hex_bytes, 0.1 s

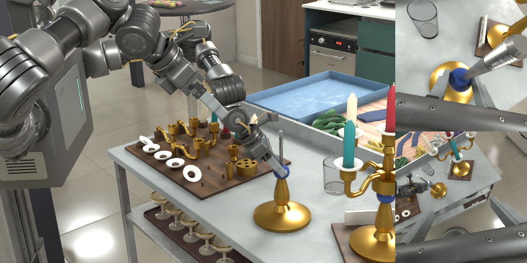R -3 363 1024, 56 78 28, 35 8 -93, 110. L 190 723 1410, 61 79 -4, -2 -4 -100, 43. Camera 889, -3 39 92, 100 7 0

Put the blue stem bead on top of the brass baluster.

800800800800800800000800800800800800800719
